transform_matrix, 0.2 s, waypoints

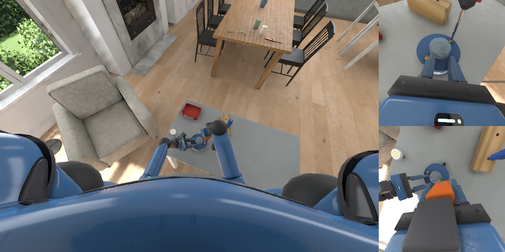R 426 -88 226, 34 11 -94, 32 -95 1, 46. L 410 -10 83, 27 -79 -55, -95 -32 0, 34. Base. Camera 88 4 933, 47 2 -88, 5 -100 0
right matrix: 0.886 0.320 0.337 0.426 0.301 -0.947 0.109 -0.088 0.354 0.005 -0.935 0.226; gripper: 0.046
left matrix: 0.177 -0.946 0.272 0.410 -0.525 -0.324 -0.787 -0.010 0.833 -0.003 -0.554 0.083; gripper: 0.034
base: 0.000 0.000 0.000

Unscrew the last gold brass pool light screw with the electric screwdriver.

right matrix: 0.891 0.316 0.325 0.429 0.296 -0.949 0.112 -0.088 0.343 -0.004 -0.939 0.213; gripper: 0.037
left matrix: 0.184 -0.948 0.258 0.409 -0.547 -0.317 -0.775 -0.011 0.817 0.002 -0.577 0.071
